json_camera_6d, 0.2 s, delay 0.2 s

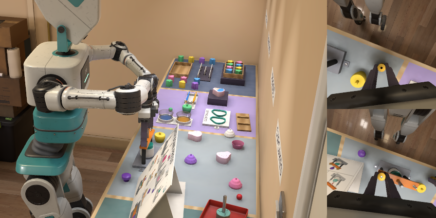R -82 136 1931, -4 91 42, -1 -42 91, 27. L -73 105 2245, -4 91 42, -34 -41 85, 27. Base. Camera 1049, 4 -91 -42
{"right": {"position": [-0.082, 0.136, 1.931], "rotation": [-0.999, -0.026, -0.028, -0.015, -0.418, 0.908], "gripper": 0.027}, "left": {"position": [-0.073, 0.105, 2.245], "rotation": [-0.939, 0.110, -0.326, -0.342, -0.405, 0.848], "gripper": 0.027}, "base": [0.000, 0.000, 0.000]}

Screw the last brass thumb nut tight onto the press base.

{"right": {"position": [-0.082, 0.136, 1.931], "rotation": [-0.627, -0.344, 0.699, 0.779, -0.238, 0.581], "gripper": 0.000}, "left": {"position": [-0.069, 0.043, 2.216], "rotation": [-0.939, 0.110, -0.327, -0.343, -0.406, 0.847], "gripper": 0.000}, "base": [0.000, 0.000, 0.000]}
